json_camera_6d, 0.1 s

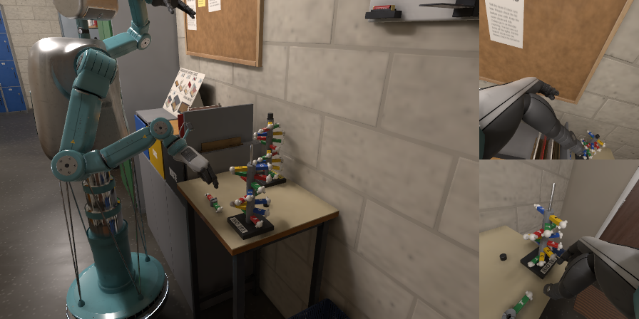R -97 71 997, 34 73 59, 62 29 -73, 32, tips 15 14 124, 15 79 125, 6 44 74. L -236 -610 1282, 65 71 -28, -61 27 -74, 96, tips 15 12 123, 21 -106 124, 4 -106 125. Base. Camera 595, 0 -92 -38
{"right": {"position": [-0.097, 0.071, 0.997], "rotation": [0.703, -0.618, 0.353, 0.623, 0.294, -0.725], "gripper": 0.032, "thumb": [0.015, 0.014, 0.124], "index": [0.015, 0.079, 0.125], "middle": [0.006, 0.044, 0.074]}, "left": {"position": [-0.236, -0.610, 1.282], "rotation": [0.455, -0.651, -0.608, -0.612, 0.267, -0.744], "gripper": 0.096, "thumb": [0.015, 0.012, 0.123], "index": [0.021, -0.106, 0.124], "middle": [0.004, -0.106, 0.125]}, "base": [0.000, 0.000, 0.000]}

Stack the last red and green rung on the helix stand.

{"right": {"position": [-0.100, 0.078, 1.010], "rotation": [0.602, -0.658, 0.452, 0.743, 0.253, -0.620], "gripper": 0.032, "thumb": [0.015, 0.014, 0.124], "index": [0.015, 0.079, 0.125], "middle": [0.006, 0.044, 0.073]}, "left": {"position": [-0.236, -0.610, 1.282], "rotation": [0.455, -0.650, -0.608, -0.612, 0.267, -0.744], "gripper": 0.096, "thumb": [0.015, 0.012, 0.123], "index": [0.021, -0.106, 0.124], "middle": [0.004, -0.106, 0.125]}, "base": [0.000, 0.000, 0.000]}
